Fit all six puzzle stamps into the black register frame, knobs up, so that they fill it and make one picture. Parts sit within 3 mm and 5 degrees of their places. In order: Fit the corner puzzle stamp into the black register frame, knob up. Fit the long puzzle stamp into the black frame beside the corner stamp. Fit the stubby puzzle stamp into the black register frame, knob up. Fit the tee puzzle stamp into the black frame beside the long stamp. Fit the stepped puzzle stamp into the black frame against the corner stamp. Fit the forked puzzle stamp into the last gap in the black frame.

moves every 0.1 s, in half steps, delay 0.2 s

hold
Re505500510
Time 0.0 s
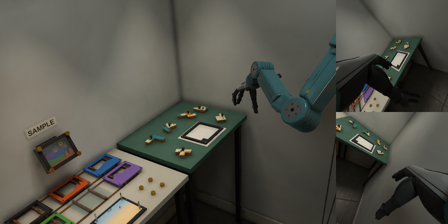C526 R659666595500600500450500587096t515488623i521606624m504606625e736642549 L570659566500600500550500413096t515512623i521394624m504394625e593626475

Re508500524
hold
hold
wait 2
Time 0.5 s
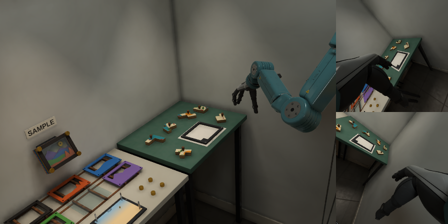C526 R659666596500600500450500587096t515488623i521606624m504606625e737642552 L570659566500600500550500413096t515512623i521394624m504394625e593626475

B502502502
B506506506
B512511511
B518517517
B524523522
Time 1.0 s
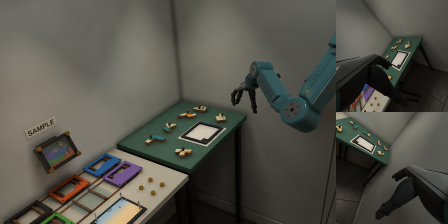C526 R655665596500600500449500586096t515488623i521606624m504606625e733642554 L567659565500600500551500414096t515512623i521394624m504394625e591626474

B529528527
B534533532
B538537536
B541541539
B544544542
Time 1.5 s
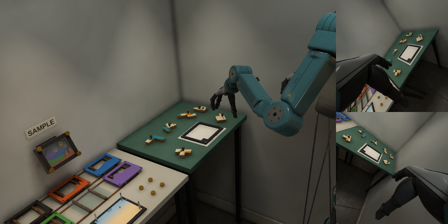C526 R624666597500600500440500580096t515488623i521606624m504606625e706642564 L539659557500600500560500420096t515512623i521394624m504394625e573626469

B546546544
B548548546
B549549547
B549550547
B548549547
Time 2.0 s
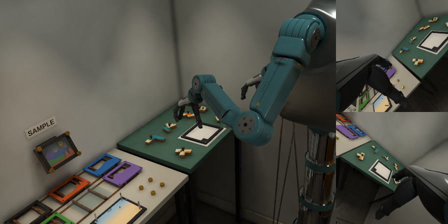C526 R575666592500600500427500568096t515488623i521606624m504606625e662642573 L499659538500600500573500432096t515512623i521394624m504394625e548626457

B547548546
B545546544
B543543541
B540540538
B537536535
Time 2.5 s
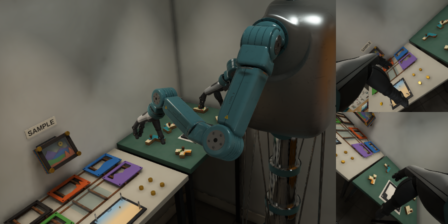C526 R528666578500600500416500555096t515488623i521606624m504606625e617642575 L462659512500600500584500445096t515512623i521394624m504394625e524626441

B532531531
B527526526
B522521521
B517516516
B511510510
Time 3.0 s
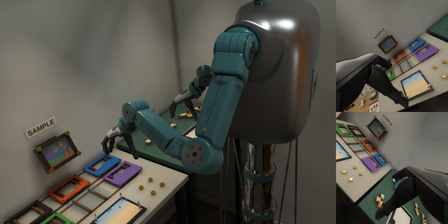C526 R499666565500600500411500545096t515488623i521606624m504606625e588642572 L441659492500600500589500455096t515512623i521394624m504394625e511626428

B505505504
hold
hold
hold
hold
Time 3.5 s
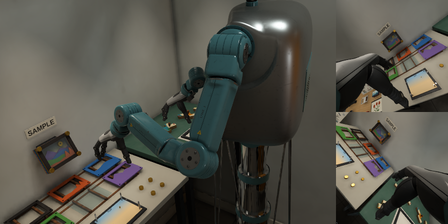C526 R495666563500600500410500544096t515488623i521606624m504606625e583642571 L438659489500600500590500457096t515512623i521394624m504394625e509626426

hold
hold
hold
hold
hold
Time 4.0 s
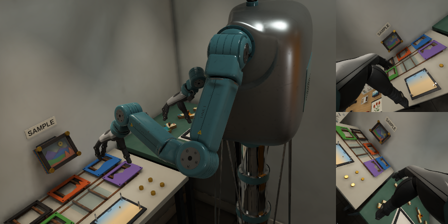C526 R495666563500600500410500543096t515488623i521606624m504606625e583642571 L438659489500600500590500457096t515512623i521394624m504394625e509626426

Ri501500500m501500500
Ri502500500
Rm502500500
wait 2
Ri501500500
hold
Rt500501500i500495501m500498500
R495496509t500507501i500490501m500493500e491500519 L499488501
R487492523500498500500t500512501i500486501m500488500e481498542 L496470502
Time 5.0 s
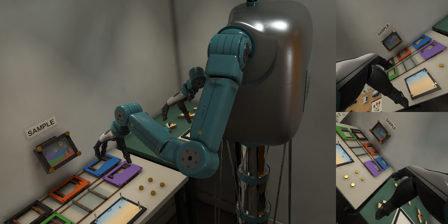C526 R494666563500600500410500543096t515488623i524604625m506606625e583642571 L438659488500600500590500457096t515512623i521394624m504394625e509626426

R471486550500496500500t500515501i500488500m500488500e466490577 L489438506
R458480573500494500500t500513500i500489500m500488500e452478607 L485408508
R448474593500494500500t500512500i500489500m500488500e449468613 L481390509
R444470603500492500500t500513500i500489500m500488500e454466590 L482390508
R443468605500492500500t500513500i500489500m500488500e458466567 L486412506
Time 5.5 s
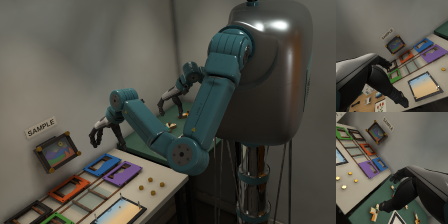C526 R486661578500600501408500540065t515507624i524585626m506588625e573638592 L435641490500600500590500457096t515512623i521394624m504394625e499621428

R443468602500492500500t500511500i500488500m500488500 L492444503
R442468604499492501500t500509500i500488500m500488500 L496472502
R443468605499492501500t500509500i500494500m500488500
R443468605500494500500t500508500i500495500m500495500
R442468604501494501500t500503500m500496500
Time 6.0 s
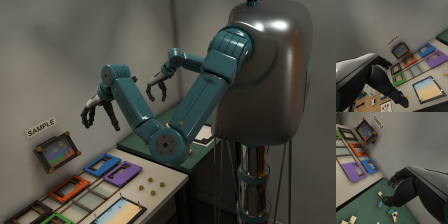C526 R470653605500600500406500533031t515523625i524568626m506570626e562628607 L433627491500600500590500457096t515512623i521394624m504394625e491617430

R444470598501492501500t500499500i500498500m500499500
R451472590501492501500t500505499i500496499m500495499
R464478570t500501500i500499500m500499500
R475486545500498500500t500505499i500498499m500498499
R487494520t500500501i500502500m500501500
